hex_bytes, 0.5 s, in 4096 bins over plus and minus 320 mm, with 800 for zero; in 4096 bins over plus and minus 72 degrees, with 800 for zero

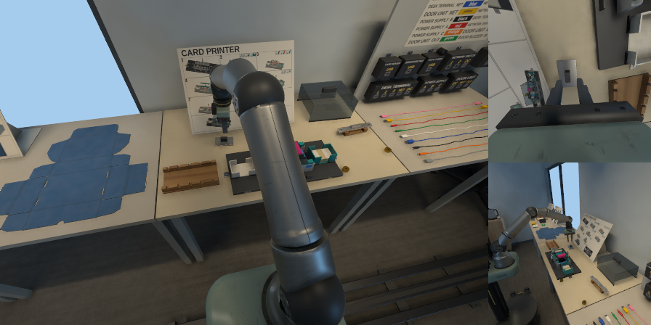R -80 580 672, 0 100 0, 5 0 -100, 28. Base. Head -11 50. Camera 671, 0 77 64, 100 0 0

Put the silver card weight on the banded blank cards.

7C47DA8B180480580ABEC800800800800800
